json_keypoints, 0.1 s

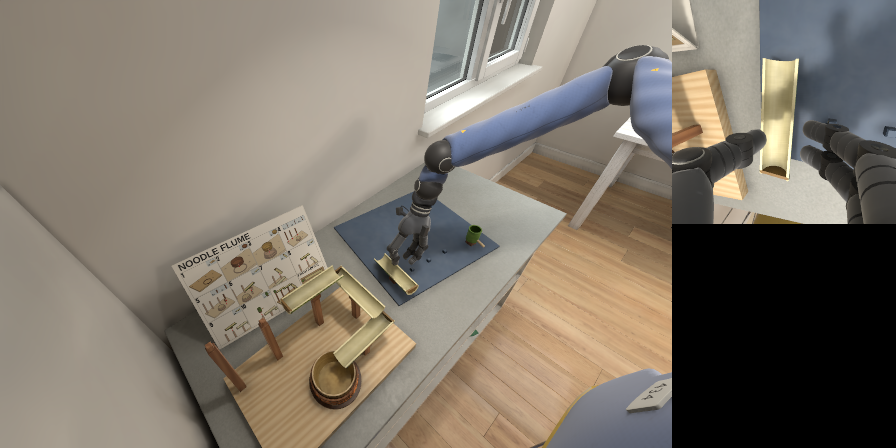R 676 -260 887, -3 32 -95, -17 -94 -31, 38, tips 0 -31 176, 15 30 178, -15 30 178. Base. Camera 279 275 1678, 59 -41 -69, -62 -78 -7
{"arm": {"points": [679.5, -297.6, 1000.5, 681.0, -232.4, 895.6, 671.1, -287.1, 877.7], "thumb": [0.0, -31.0, 176.1], "index": [15.2, 30.0, 178.0], "middle": [-15.2, 29.7, 178.0]}, "base": [0.0, 0.0, 0.000]}

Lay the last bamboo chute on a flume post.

{"arm": {"points": [678.8, -296.4, 986.2, 679.8, -234.6, 880.2, 671.1, -282.7, 864.5], "thumb": [0.0, -27.5, 176.1], "index": [15.2, 25.5, 178.0], "middle": [-15.2, 25.2, 178.0]}}
